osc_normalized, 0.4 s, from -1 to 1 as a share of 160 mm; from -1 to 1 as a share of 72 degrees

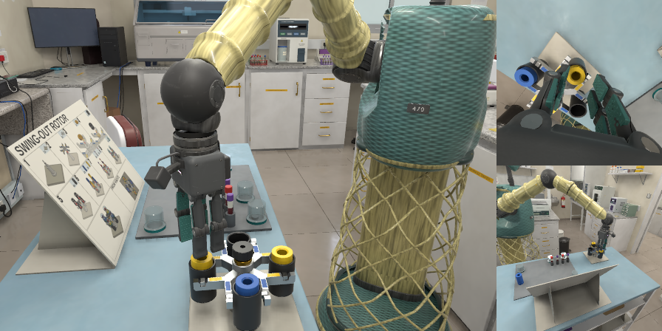R 957 -280 151, 0 0 -100, -53 -85 0, 43. Camera 1387 5 475, -84 -40 -37, -43 90 1

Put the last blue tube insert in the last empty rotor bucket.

[-0.409, -0.301, 0.182, 0.000, 0.000, 0.000, 0.06]
